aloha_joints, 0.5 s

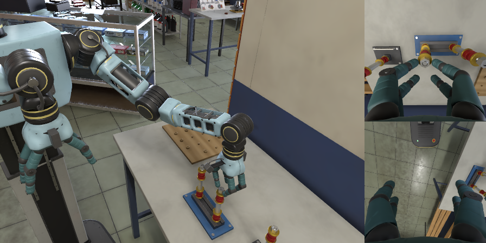R joints 100 19 -83 99 101 -99 -9, 412 -8 392, 0 0 -100, 0 100 0, 112, tips 19 -66 131, 19 66 131, -19 66 131, -19 -66 131. L joints 48 23 -7 55 21 -102 -23, 579 394 183, 0 0 -100, -97 25 0, 24, tips 18 20 131, 19 -20 131, -19 -19 131, -19 19 131. Torso joints 887. Base. Camera 883 -94 802, -60 57 -57, 67 74 3
[0.833, 0.401, -0.116, 0.957, 0.363, -1.785, -0.393, 0.21, 0.018, 0.020, 0.131, 0.019, -0.020, 0.131, -0.019, -0.019, 0.131, -0.019, 0.019, 0.131, 1.739, 0.340, -1.447, 1.730, 1.756, -1.722, -0.157, 1.00, 0.019, -0.066, 0.131, 0.019, 0.066, 0.131, -0.019, 0.066, 0.131, -0.019, -0.066, 0.131, 0.887, 0.000, 0.000, 0.000]

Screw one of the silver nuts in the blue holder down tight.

[0.721, 0.252, 0.146, 1.148, 0.092, -1.893, 0.859, 0.21, 0.018, 0.020, 0.131, 0.019, -0.020, 0.131, -0.019, -0.020, 0.131, -0.019, 0.020, 0.131, 1.739, 0.340, -1.447, 1.729, 1.756, -1.722, -0.158, 1.00, 0.019, -0.066, 0.131, 0.019, 0.066, 0.131, -0.019, 0.066, 0.131, -0.019, -0.066, 0.131, 0.887, 0.000, 0.000, 0.000]
